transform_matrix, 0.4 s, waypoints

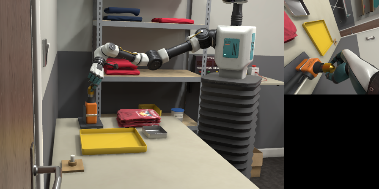R 556 -613 202, 34 -32 -88, 68 73 -1, 18, tips 16 24 124, 15 68 125, 6 45 62, -10 42 56, -22 42 51. Base. Camera 1970 397 539, -88 -44 -20, -46 89 4
matrix: -0.648 0.680 0.343 0.556 0.597 0.734 -0.325 -0.613 -0.473 -0.005 -0.881 0.202; gripper: 0.018; thumb: 0.016 0.024 0.124; index: 0.015 0.068 0.125; middle: 0.006 0.045 0.062; ring: -0.010 0.042 0.056; little: -0.022 0.042 0.051
base: 0.000 0.000 0.000

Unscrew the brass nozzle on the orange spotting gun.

matrix: -0.503 0.816 0.285 0.556 0.700 0.578 -0.420 -0.613 -0.508 -0.012 -0.862 0.202; gripper: 0.021; thumb: 0.016 0.021 0.124; index: 0.015 0.071 0.125; middle: 0.006 0.046 0.062; little: -0.021 0.041 0.052
